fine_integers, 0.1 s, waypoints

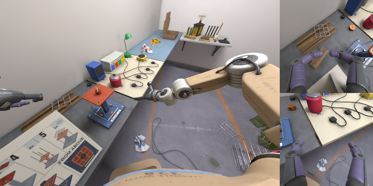R 530 -145 80, 73 29 -61, 37 -93 0, 126, tips 0 -72 146, 0 71 147. L 450 373 242, 59 9 -80, 20 -98 4, 14, tips 0 16 130, 0 -15 131. Base. Camera 101 -18 557, 68 -16 -72, -23 -97 0
52956,-14544,8045,-26327,-5037,-12870,12593,0,-7160,14631,0,7094,14704,44965,37293,24163,-29406,-3161,-9790,1389,0,1569,13043,0,-1479,13093,0,0,0

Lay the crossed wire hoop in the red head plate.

52948,-14489,8073,-26251,-5211,-12850,12610,0,-7247,14634,0,7058,14707,44995,37400,24200,-29490,-3099,-9817,1461,0,1589,12945,0,-1469,13010,1663,1879,-1597
